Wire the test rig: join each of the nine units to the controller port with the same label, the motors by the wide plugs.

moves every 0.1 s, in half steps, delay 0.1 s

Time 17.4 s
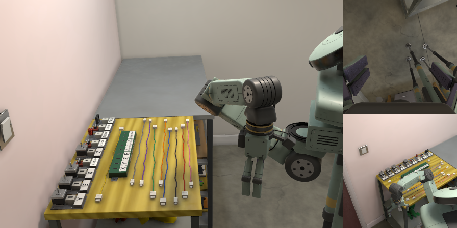C525 R548635434500600500538500593120e529609515

hold
R500494500
R500482500e500482500
R500466500e500464500
R500454500e500456500
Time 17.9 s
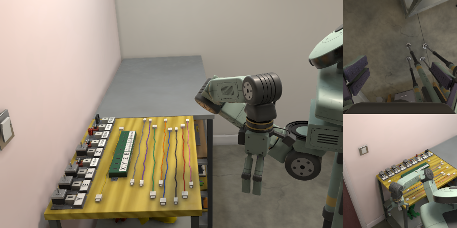C525 R548632434500600500538500593120e529608514

R500450500e501454497
R500452500e502454499
R500462500e500460500
R500476500e497468504
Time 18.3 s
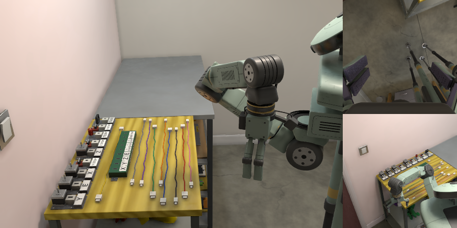C525 R548622434500600500538500593120e530598514

hold
hold
hold
hold
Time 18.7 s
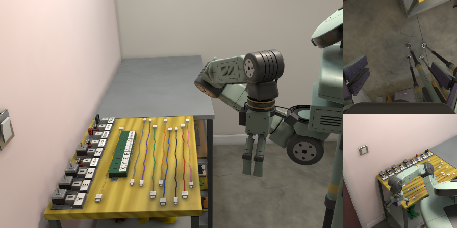C525 R548620434500600500538500593120e529594515

hold
B501499500
B503495501
B507489502
B512483502
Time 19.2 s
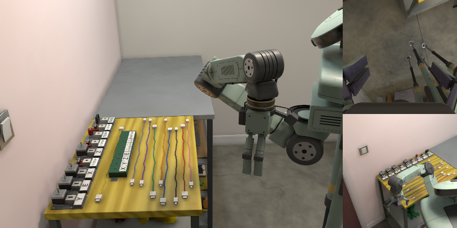C525 R548620434500600500538500593120e529594516

B516477503
B519472504
B521468505
B524465506
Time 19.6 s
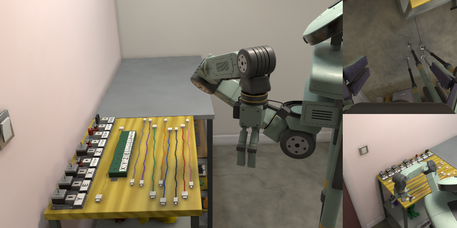C525 R546620445500600500537500593120e526594526

B525463506
B526461506
B527459506
B528459506
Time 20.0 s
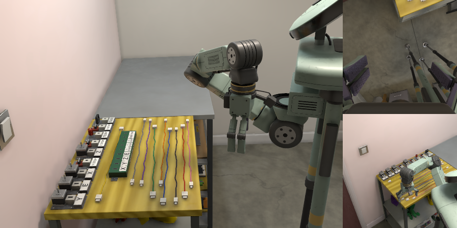C525 R542620462500600500535500594120e521594543

B527461506
B524464505
B523466505
B520471505
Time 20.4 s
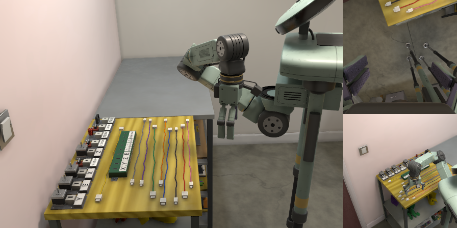C525 R538620481500600500533500594120e515594561

B517476504
B514480503
B510485502
B505491501
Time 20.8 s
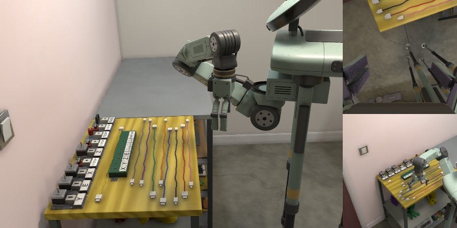C525 R535620493500600500532500595120e511594573

hold
hold
hold
hold
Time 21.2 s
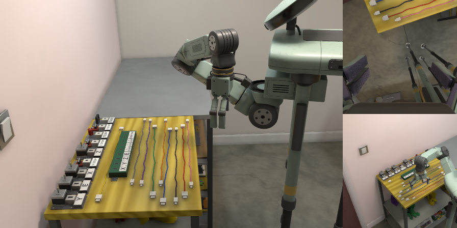C525 R534620495500600500532500595120e511594575

hold
hold
R502502499499502498500
R508504499500504494500
R515504500498506490500
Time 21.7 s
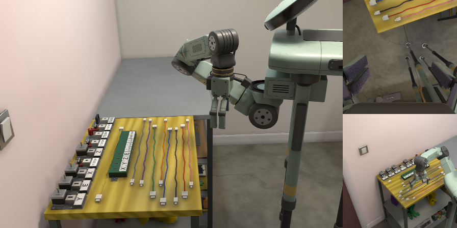C525 R535620495501600500533500594120e511594575

R522506500497510486500e503500512
R528508499497514482500e505498517
R534508499499518477500e505502517
R542506498499522470500e503504518
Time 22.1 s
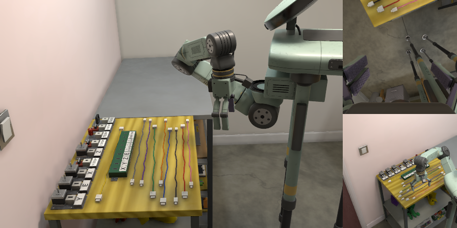C525 R539621495511599498540498592120e511594578

R549502497499526466500e504506524
R554498495499532461500e505506528
R558492494501536454500e506508530
R558480489503540449500e507510532
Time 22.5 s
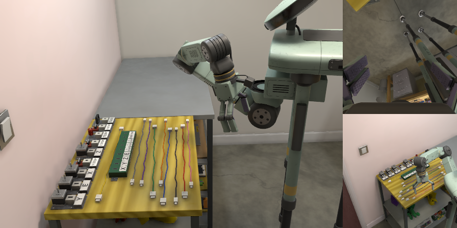C525 R550622494534594493555486582120e512595582

R559470486507546443500e508510536
R557460481512552439500e512510539
R548448476514554434500e512510540
R535438470518556428500e514512544
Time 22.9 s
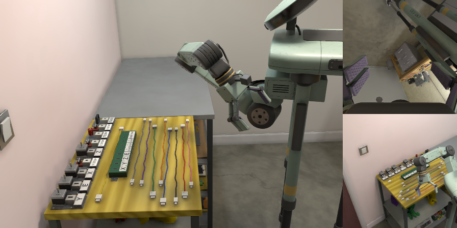C525 R563616491564574480568456558120e514596590

R520426464524560421500e516514545
R499420461529560417500e519514546
R475414456532562409500e522514549
R449416454534562404500e525514550
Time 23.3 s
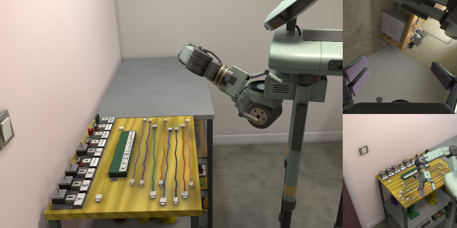C525 R567601484582536456548414519120e518598599

R420424457538562398500e527516550
R393438462538560392500e529516549
R363454466537558385500e531516548
R333476473536558377500e531514544
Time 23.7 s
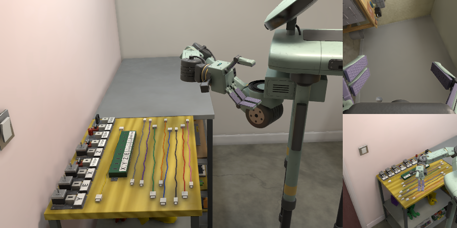C525 R551584474565494424473405485120e524600609

R306502487534562372500e531514539
R289530502531562370500e527512534
R290554519525560377500e516512524
R302572534521560388500
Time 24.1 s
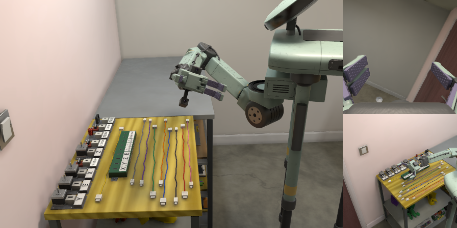C525 R510584471509481402404474497120e531602617

R312588547519560393500e500510506
R332594560515558401500
R356598570514558408500e488512496
R379600578512556413500e486508493
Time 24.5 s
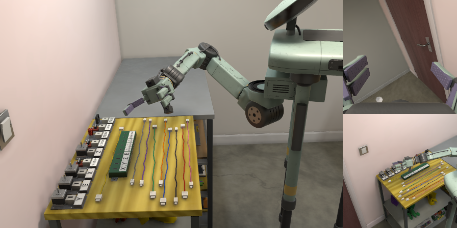C525 R470602480460508409421548538120e532603618

R405598578510554418500e488498487
R429596579508554419500e488494486
R451592581508556419500e487492484
R472584574505554422500e486492482
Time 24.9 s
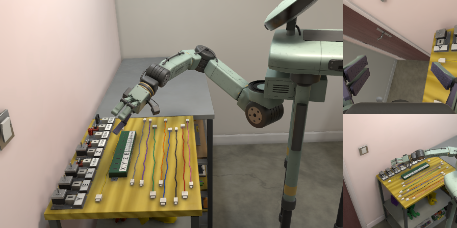C525 R448624497445547431486576563120e528605617

R489576567504554425500e485494480
R504566561503554428500e485494478
R515552552502554432500e485492478
R522540543502552441500e483496481
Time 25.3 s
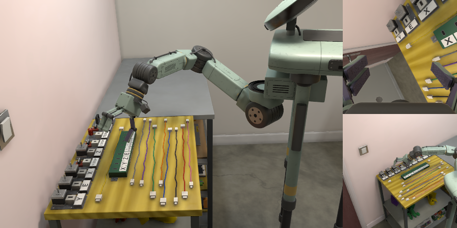C525 R445641513458578453554563556120e525604613

R524530533502548447500e483496481
R522522528503542454500e486496482
R523514523503538460500e488496481
R522510517505534465500e489496483
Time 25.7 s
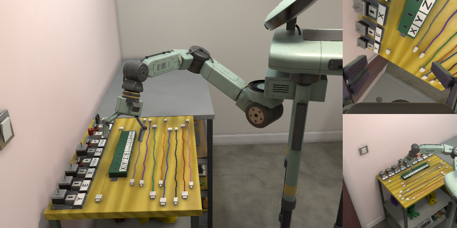C525 R450648521478591466590532529120e522604609

R521506513505530470500e489496485
R517502510503526475500e493496488
R513502510502520480500e494500492
R511500506503514486500e494500492
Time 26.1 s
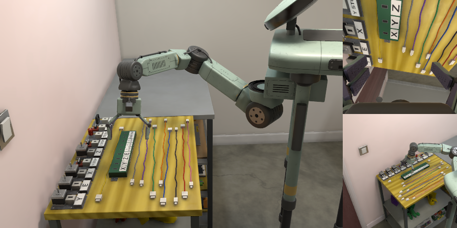C525 R455650524493596472599509506120e521603607

R509500505504510490500e495498493
R505500502504506494500
R501500502501504497500
hold
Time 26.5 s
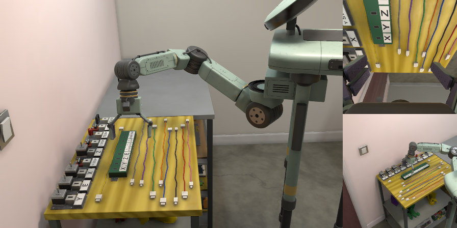C525 R457650525499597474600500498120e520603605

R500500500
hold
hold
hold
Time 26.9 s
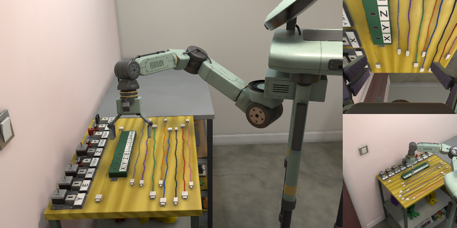C525 R457650525499597474600500497120e520603605

R510504494496500500500e499520513
R523510486491500499500e497538523
R538518476485500500500e505540533
R555526465478498500460e515536541
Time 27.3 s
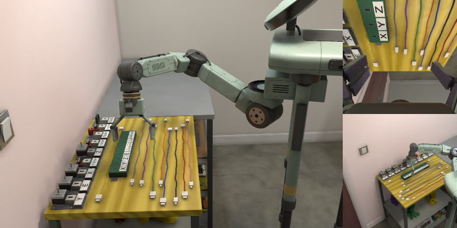C525 R460651523499595470600500497120e519607608

R572534453472498501460
R583538444468500500460
R590542441465500499460
R590540441463500500460e528560547
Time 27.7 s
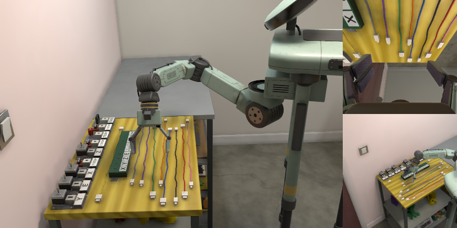C525 R477659512499587450600500498103e523616618

R589542442463500500460
R584540446466500501460
R570532454472498501500
R556524462478498498500
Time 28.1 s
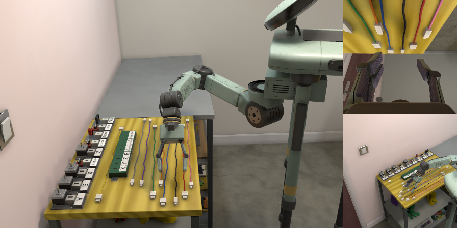C525 R495668500498571430600501497067e529629627

R536518477484500498500
R523512486491500499500
R512506493
hold
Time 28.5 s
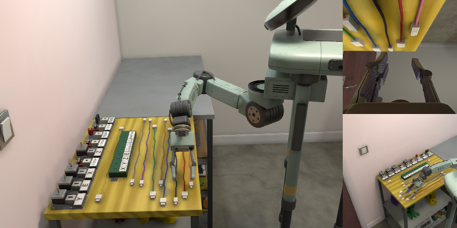C525 R502671495498564423600500498050e530636629

hold
hold
R499508498500500500476
R500518494e493500494
R500528489e491500493
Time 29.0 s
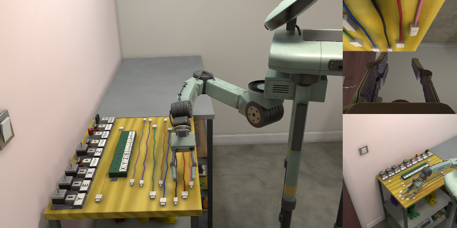C525 R503672495498564423600500498050e530636628

R501534487e487504490
R500532489e491504493
R500526494
R499518498
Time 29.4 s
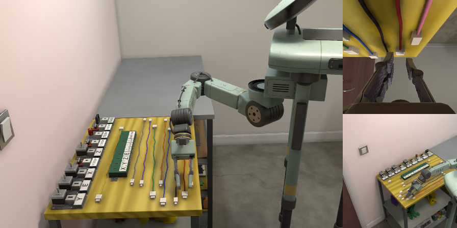C525 R503678492498564423600500498026e527637627

R500510500
hold
hold
hold
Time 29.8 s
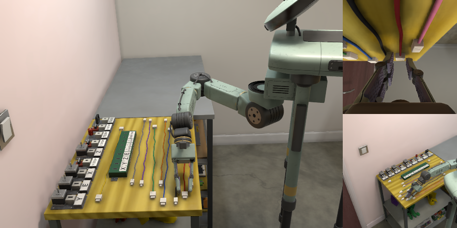C525 R503681492498564423600500498026e527638626

R500502500500500500474
hold
hold
hold
hold
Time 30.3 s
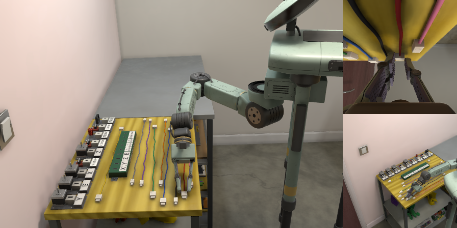C525 R502681492498564423600501498020e527638627

hold
hold
hold
hold
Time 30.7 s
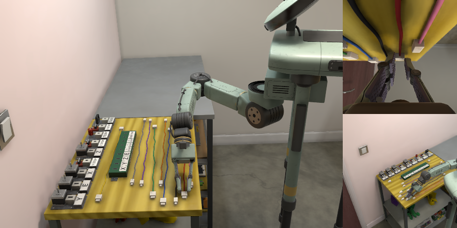C525 R502681492498564423600501498019e527638627

hold
R502496499506500498500
R501486497514500498500
R496474495523500499500
R491464495532500500500e470398448
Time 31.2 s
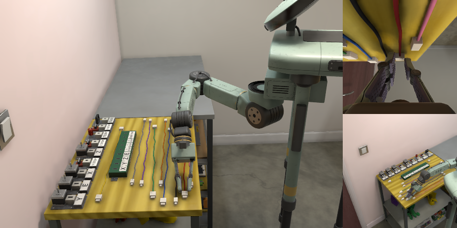C525 R503680492498568426600500498019e525634625

R480456499543500500500e469382430
R467456505548500500500e471394419
R451460512547500498500
R434460518549500499500e466448417
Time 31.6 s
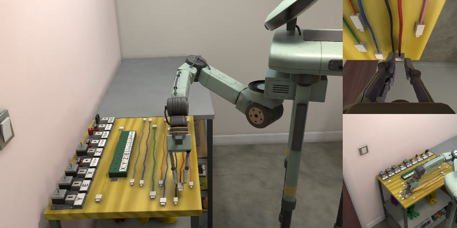C525 R498671492499587450600500498019e519612611

R426464526549500499500e453488418
R422470532549500499500e453500418
R422478543548500500500e461506425
R423482553548500500500e473498433
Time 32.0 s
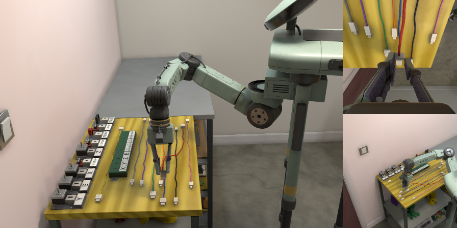C525 R483663497501599484600499498019e510606593

R425490570546500501500e486486445
R426494582546500501500e495482457
R425498591546500501500e496486463
R428500592543500500500e493494468
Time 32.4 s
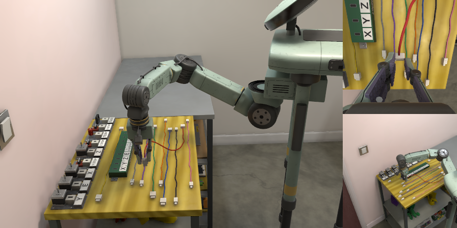C525 R467660512502598518600499497019e506604581

R430504592541498500500e492500471
R431510589539498501500e491506473
R435518583535500501500e491506473
R442526574530500500500e491510478
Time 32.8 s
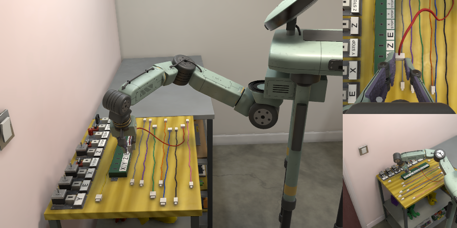C525 R451660531502588547600499497019e505604574

R450536564524498501500e488520486
R460542549515498500500e487526495
R471542536511498500500e488526498
R485536521507498501500e491520499
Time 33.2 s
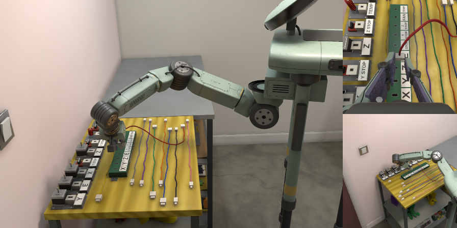C525 R441666544503579562600499497019e502607570

R493528509e496510500
R497516503e496506502
R500508500
hold
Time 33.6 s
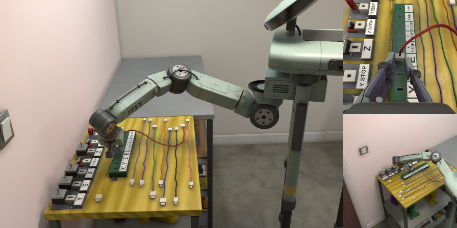C525 R439672547502577564600500498019e501610570

R500502500
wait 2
R501502502
R501506502
R499508503
